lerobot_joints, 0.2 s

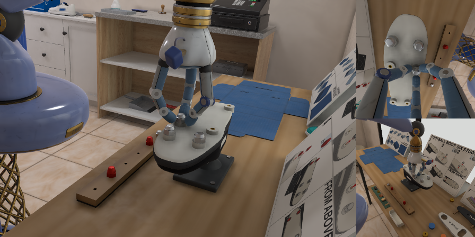R joints -45 45 -72 99 45 71 162, 517 -31 149, -1 0 -100, -93 36 0, 19, tips 0 -18 146, 16 8 146, -14 10 145. Torso joints 494. Base. Camera 703 -518 356, -34 86 -38, 91 40 8
{"j1.pos": -44.7, "j2.pos": 45.1, "j3.pos": -72.0, "j4.pos": 99.5, "j5.pos": 45.3, "j6.pos": 70.8, "j7.pos": 162.0, "grip.pos": 14, "thumb_x.pos": 0.0, "thumb_y.pos": -17.6, "thumb_z.pos": 145.8, "index_x.pos": 16.3, "index_y.pos": 8.1, "index_z.pos": 145.8, "middle_x.pos": -14.2, "middle_y.pos": 9.9, "middle_z.pos": 145.3, "t1.pos": 494.0, "forward.pos": 0.0, "left.pos": 0.0, "turn_left.pos": 0.0}

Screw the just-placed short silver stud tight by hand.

{"j1.pos": -43.3, "j2.pos": 42.6, "j3.pos": -69.0, "j4.pos": 99.5, "j5.pos": 42.6, "j6.pos": 69.1, "j7.pos": 149.3, "grip.pos": 14, "thumb_x.pos": 0.0, "thumb_y.pos": -17.6, "thumb_z.pos": 145.8, "index_x.pos": 15.7, "index_y.pos": 8.4, "index_z.pos": 145.5, "middle_x.pos": -13.8, "middle_y.pos": 9.6, "middle_z.pos": 145.5, "t1.pos": 494.0, "forward.pos": 0.2, "left.pos": -0.2, "turn_left.pos": 0.0}
